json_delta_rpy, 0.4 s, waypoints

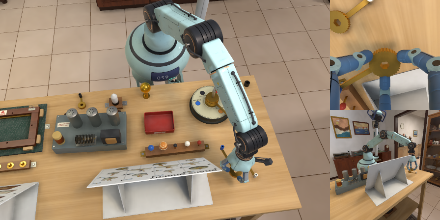R 631 116 86, 5 1 -100, 57 -82 2, 41, tips 0 -29 146, 25 14 145, -25 14 145. Base. Camera 918 -238 1128, -51 14 -85, 26 96 0

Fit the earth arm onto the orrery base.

{"arm": {"position": {"x": -111.6, "y": 11.1, "z": 40.1}, "rotation": {"roll": 0.0, "pitch": 1.1, "yaw": 25.3}, "grip": 0.19, "thumb": {"thumb_x": 0.0, "thumb_y": 14.9, "thumb_z": -5.5}, "index": {"index_x": -19.3, "index_y": -10.6, "index_z": -8.4}, "middle": {"middle_x": 19.9, "middle_y": -11.1, "middle_z": -9.1}}}
